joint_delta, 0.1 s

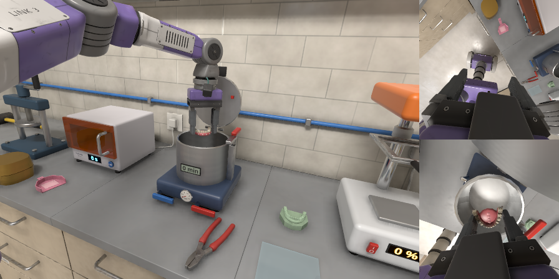R joints 16 61 -82 59 -124 -79 111, 398 -609 210, -1 0 -100, -10 -99 0, 58. L joints -49 39 -16 53 -6 101 35, 425 -66 509, 0 0 -100, 0 -100 0, 94. Torso joints 372. Camera -205 -372 424, 86 -37 -36, -38 -92 5

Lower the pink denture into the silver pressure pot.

R517536522510526546492496 L500500500500500501500500
